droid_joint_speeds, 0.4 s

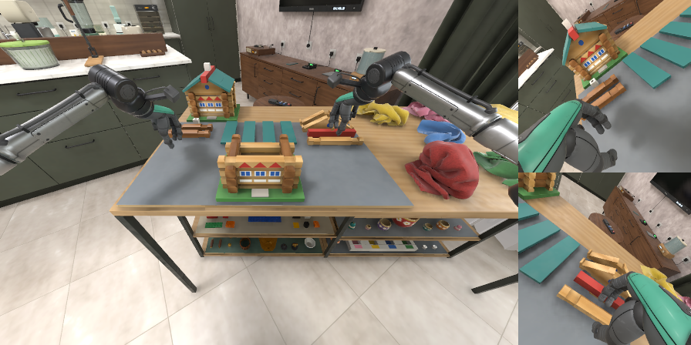R joints 97 40 -69 68 63 -69 28, 727 -261 91, 0 1 -100, 100 -1 0, 32, tips 15 23 124, 23 71 126, 6 70 125, -10 40 66, -22 39 60. L joints 87 50 -61 85 59 -73 31, 676 273 75, -1 -1 -100, -100 0 1, 32, tips 14 -23 124, 24 -71 126, 6 -70 125, -10 -40 66, -21 -39 60. Torso joints 153. Base. Head 0 29. Camera 199 0 376, 73 0 -68, 0 -100 0

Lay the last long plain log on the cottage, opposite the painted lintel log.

[-0.07, -0.07, 0.02, -0.24, 0.04, 0.13, -0.19, 0.66, 0.000, 0.000, 0.000, 0.000, 0.000, 0.000, 0.000, 0.000, 0.000, 0.000, 0.000, 0.000, 0.000, 0.000, 0.000, 0.00, 0.00, 0.00, 0.00, 0.00, 0.00, 0.00, 0.66, 0.000, 0.000, 0.000, 0.000, 0.000, 0.000, 0.000, 0.000, 0.000, 0.000, 0.000, 0.000, 0.000, 0.000, 0.000, 0.000, 0.000, 0.000, 0.000, 0.00, 0.00]
